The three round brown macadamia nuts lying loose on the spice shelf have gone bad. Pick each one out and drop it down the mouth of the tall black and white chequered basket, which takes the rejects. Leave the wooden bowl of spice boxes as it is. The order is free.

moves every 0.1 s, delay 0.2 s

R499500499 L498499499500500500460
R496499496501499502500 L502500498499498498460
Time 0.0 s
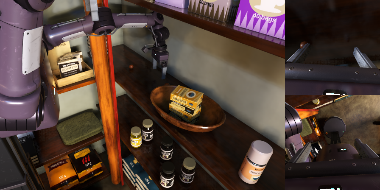C536 R460548421500600500534500406110e451511344 L523646500500600500466500594110e459563461

R492497492502497506500 L508501496498495495460
R488495488504495510500 L515501491496492493500
R486494484505494514500 L522500486494490490460
R484494482505494515500 L526499482493489489460
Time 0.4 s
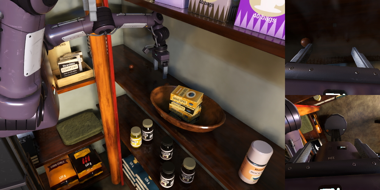C536 R457546418489599504539508408110e455513339 L529646498508600496458507590078e458564462

R483494481506493516500 L527497477492489489465
R482493482507493516500 L525496474491488490500
R482492483507493515500 L524494472490488491500e502508498
R482492483507493515500 L522494472490488492500e503510498
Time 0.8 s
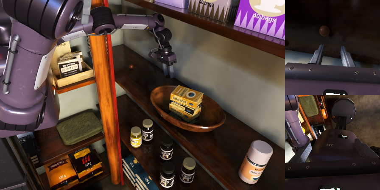C536 R451544411468594510544524413110e465520329 L539646490523597488446523581036e458563461

R483492483508494515500 L519495473489488494500e502509499
R483492483508494515500 L515495475488488495500e502508500
R483492483508494515500 L511496478487488496500e502509501
R483492484509494515500 L508497480487488497500
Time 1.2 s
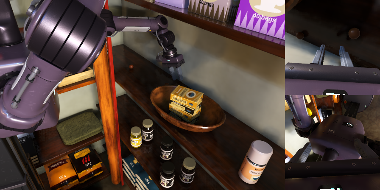C536 R444541404446583516544544422110e474530319 L549643478535591478436541565036e459565459

R483491484509494515500 L505497483487488499500
R483491484509495515500 L502498487486488500500
R483491484509496514500 L500499490486489500500e501508507
R484492486509496513500 L499499491486489501500
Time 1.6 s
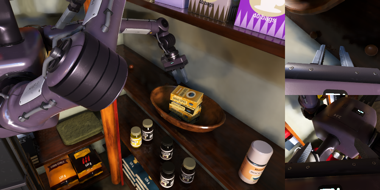C536 R437537396428566521538563433110e480542312 L553643471542585467426553542036e459566458

R486493487508496512500 L497499492487489502500
R489494490507497509500 L496499495487488502500
R491496493505498507500 L496499496486488502500
R493497496503499504500 L495499498486489502500e500506506
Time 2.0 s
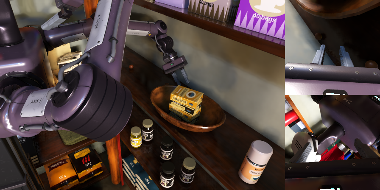C536 R432533390416548525528578444110e481549306 L552643467548577458419557514036e459566459

L495499500487489502500e501507503
L495500500487489503500e500506503
L495499501487488503500e500503504
L495499502487488503500e500503505
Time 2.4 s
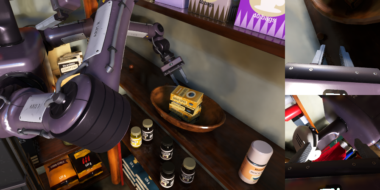C536 R431533389415546525527580446110e481550304 L551643466552571452417555491036e460567459

L495499502486489502500e499503508
L496499502486489503500e499503511
L497498503487489503500e499502509
L498498502487489503500e501506505
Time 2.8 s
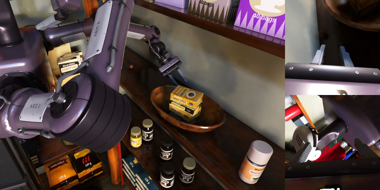C536 R431533389415546525527580446110e481550305 L550643467559562448419545463036e459566461

L499499502486490503500
L502500499486490503500
L506500497486489503500e502510504
L512500493486489502500e503514497
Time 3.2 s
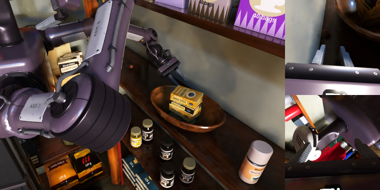C536 R431533389415546525527580446110e481550305 L551643468564555446424534444036e459567463

L519500488487489501500e504517491
L524499483488489500500e504516487
L527499481491490498500e504515486
L525499483494492498500e503513490
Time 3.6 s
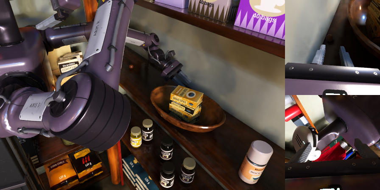C536 R431533389415546525527580446110e481550305 L559643463572545447434519427036e461572458

L519499486496494498500e501509494
L510498492497496498500e502507498
L503498498
hold
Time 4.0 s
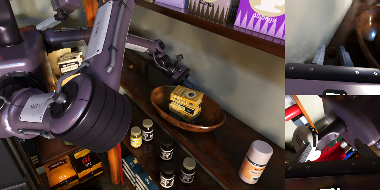C536 R431533389415546525527580446110e481550305 L569643457577539450441515420036e461575454

L497499501
hold
hold
hold
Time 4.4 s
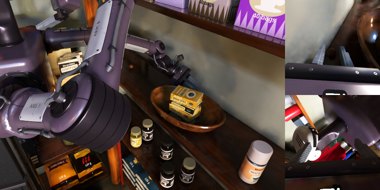C536 R431533389415546525527580446110e481550305 L569643457578539451442515420036e461575454

R496500501 L497498500
L496498500
hold
hold
hold
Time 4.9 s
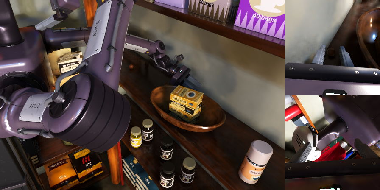C536 R430533389415546525527580446110e480550304 L568642457578539451442515420036e461575453

L500505500
L503511500
L504513500
L503513501500499501500
L502511500
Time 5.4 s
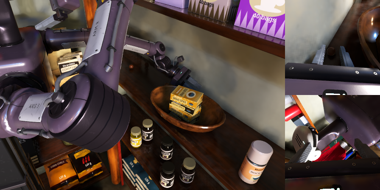C536 R430533389415546525527580446110e480550304 L570647457578539451442515420036e461579455

L501507499e500515502
Re503502502 L499504500499500500500
hold
hold
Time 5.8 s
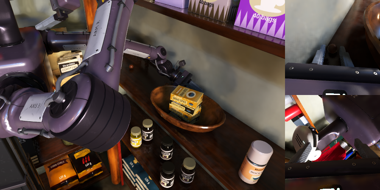C536 R430533389415546525527580446110e481551305 L571651456578540451442514420036e462583456

hold
L501500497
L504502494
L504503494
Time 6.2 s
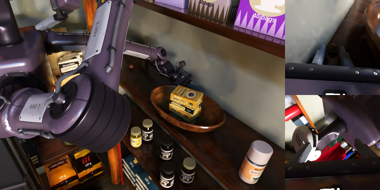C536 R430533389415546525527580446110e481550304 L572651456578540451442514420036e461584457

L503501495
hold
L498499500
hold
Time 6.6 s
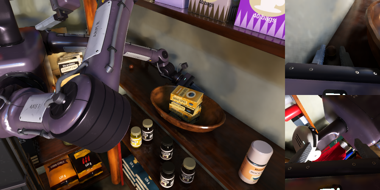C536 R430533389415546525527580446110e481550304 L574652454577540451442513420036e461586457

hold
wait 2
L497499500500500499464
hold
hold
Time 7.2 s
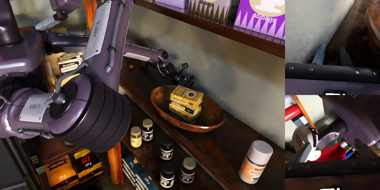C536 R430533389415546525527580446110e481550304 L574652454578539451442514420036e461586457

hold
hold
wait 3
R502499508505502499500 L492492503
R508497516510505498500 L486485507
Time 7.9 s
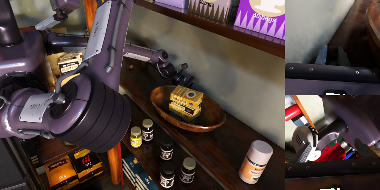C536 R430533389415546525527580446110e481550304 L574652454578539451442514420026e461586457

R510496518513506497500 L482481509501500501500
R510495518515507496500 L478481512501500503500
R510496517513507497500 L471482519503502506500
R508497514510505498500 L464484527505503509500e498481504
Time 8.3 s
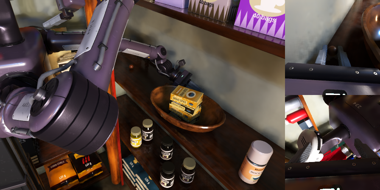C536 R435532395418544538526586457110e473546299 L569646457578540452442514419026e462577452

R504498509505503498500 L462487534506503512500e497482511
R501499505 L462490539508503514500e497485516
L464496540510503515500e497490516
R498500500500500500500 L468501537511503516500
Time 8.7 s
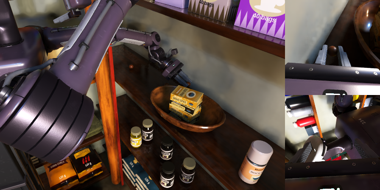C536 R438531400422541548526590466110e469544297 L554640469569555453438512422026e460568454

L470506533511503516500
L472509530511503515500e497499516
R498499500 L474510528512503515500e497499514
L476510526512503514500e498501512
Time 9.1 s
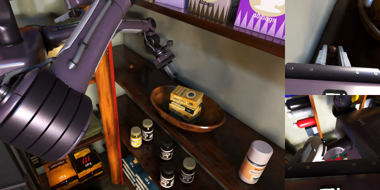C536 R438531400422541548526590466110e469544296 L540642486550578463432508427026e459565459

L475511524512502514500e498499510
L476509522512501514500e498497508
L476507521513501515500e500501506
L476506520513501515500e500502503
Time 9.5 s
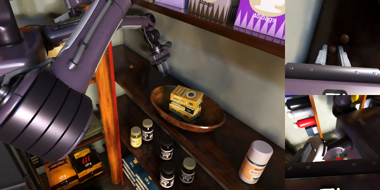C536 R438531400422541548526590466110e469544297 L531646496533591475429507430026e458564462

L476505519512501514500e500502503
L476503519512501514500e500503502
L476502519513500514500e501504500
L477500519513499514500e501504501
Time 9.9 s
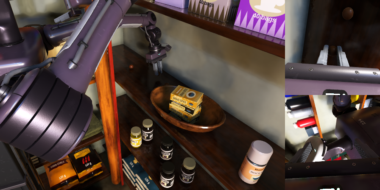C536 R438531400422541548526590466110e469544296 L520649506509599495426503433021e459564462

L478499518513499514500e501505502
L478498518513498514500e502510501
L479498518513498513500e502511503
L481498519514497513500
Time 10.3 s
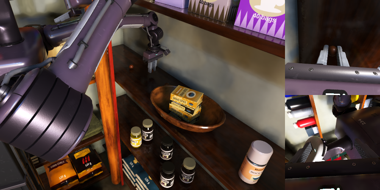C536 R438531400422541548526590466110e469544296 L511648515487598514427501431021e459565460

L483498519514497512500
L484496518514497511500
L485496516515497511500
L487496514515497511500
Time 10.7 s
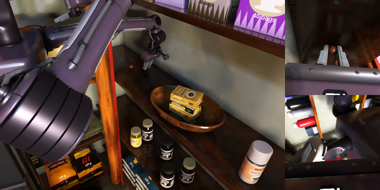C536 R438531400422541548526590466110e469544296 L505647522471591531430502429021e460570460

L489496510513497510500
L490496507511498508500
L492496505509499506500
L494497503507499504500
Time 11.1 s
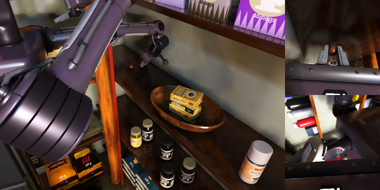C536 R438531400422541548526590466110e469544296 L501646527456577547433506426021e460574461

L496498502504499502500
hold
L497500500
hold
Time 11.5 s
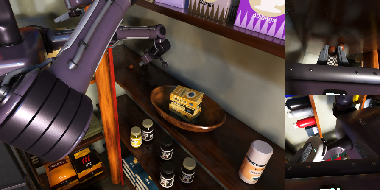C536 R438531400422541548526590466110e469544296 L499645529451570552433509426021e461576461

hold
L497499500
Re503502504 Le499504506
hold
Re505506506 Le499505504
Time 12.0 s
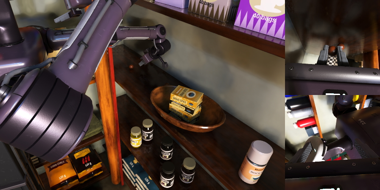C536 R438531400422541548526590466110e469544297 L499645529451570552433509426021e461576461

R498499501e506508507 Le499505503
Re506509508 Le499506503
Re506510508 L497498500e499506503
R498499500e507512509 Le499507503
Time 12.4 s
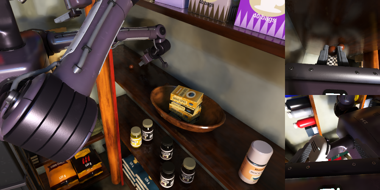C536 R438531400422541548526590466110e471548299 L499645529451570552433509426021e460578461

Re508513510 Le498508504
Re508515511 Le498508504
Re509516513 Le498509504
Re509517514 Le497510505
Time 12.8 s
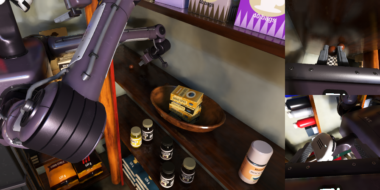C536 R438531400422541548526590466110e473553302 L499645529451570552433509426021e460581461

Re510518515 Le497510505
Re510519516 Le497510505
Re510519517 Le496510505
Re509519517 Le496510506
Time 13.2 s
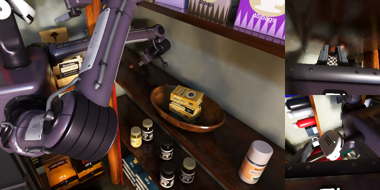C536 R438531400422541548526590466110e476561308 L499645529451570552433509426021e459584461

Re509518517 L497499500e496510506
Re508517517 Le496510506
Re507517517 Le496511505
Re506517518 Le496511505
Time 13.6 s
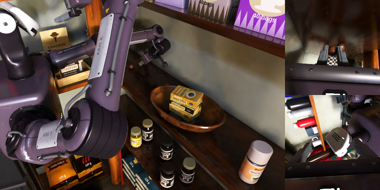C536 R438531400422541548526590466110e479568315 L499645529451570552433509426021e457588462

Re506517518 Le496512505
Re505517518 L498499500e496512506
Re504516519 Le496513506
Re503516519 Le495513506
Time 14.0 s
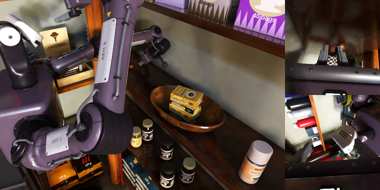C536 R438531400422541548526590466110e481575322 L499645529451570552433509426021e455592463

R498500500e501515519 Le496514505
Re500514518 Le496514505
Re500512515 Le497513505
Re499510512 L498500499e498512505
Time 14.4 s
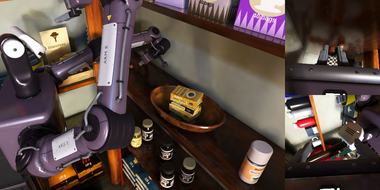C536 R438531400422541548526590466110e481581329 L499645529451570552433509426021e452596464

Re499508511 Le498510505
R498500499e500507509 Le499510505
Re500506507
L498501500
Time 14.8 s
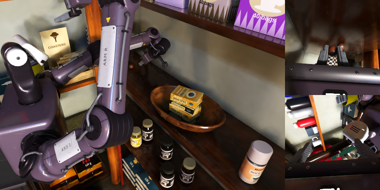C536 R438531400422541548526590466110e480585334 L499645529451570552433509426021e451599465

Re501504505 L498501500500501500500e501506503
hold
R498501500
L498499499
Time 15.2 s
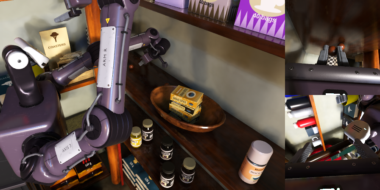C536 R438531400422541548526590466110e479586335 L499645529451570553433509427021e451601465

hold
hold
L497499500501499500500
L490496505504497498500
L482491512507495497500e501497487
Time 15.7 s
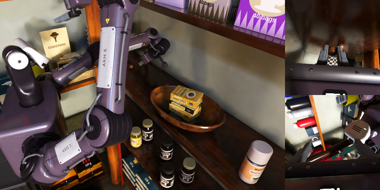C536 R438531400422541548526590466110e479585335 L499645529451570553433509426021e451601465

L474485521511493496500
L470481528514492496500
L470479533515492497500
L471478536516492499500
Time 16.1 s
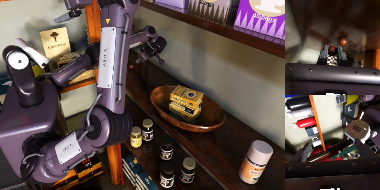C536 R438531400422541548526590466110e479586335 L491640536450565557440522423021e451600458

L474475537518493500500e510520498
L476472536519495501500e510522499
L479468532518497502500e509522503
L482464528518498503500
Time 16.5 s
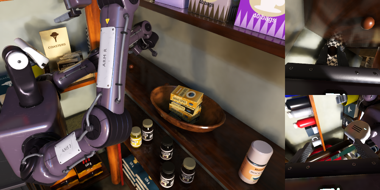C536 R438531401422541548526590466110e479586335 L480630552444551566449542425021e455607457

L485462524519499504500
L487461519519500505500
L490459511518501506500
L492458504518502506500
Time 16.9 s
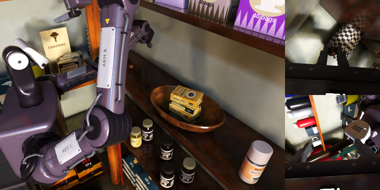C536 R438531400422541548526590466110e479586335 L472612565441525576448560439021e458617458

L493457498518502506500
L495457493518502507500
L496458485518502507500
L498460477517502506500e503530498
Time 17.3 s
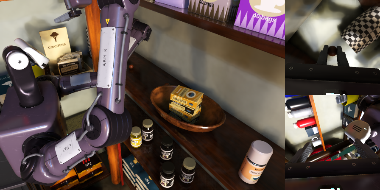C536 R438531400422541548526590466110e479586335 L470596565442502581442568456021e461629457

Re502501501 L500462468517503505500e500533502
L501464462518503505500e498535506
L504468456518504504500e497533505
L505474452516505502500e496529503
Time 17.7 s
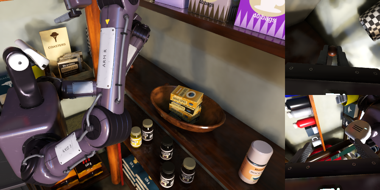C536 R438531400422541548526590466110e479585335 L471577552447473580433572480021e461644457

L506478449515506500500e496524499
L505482448514506499500e496521496
L505485447513506499500e496518496
L503488447512507498500e495518492
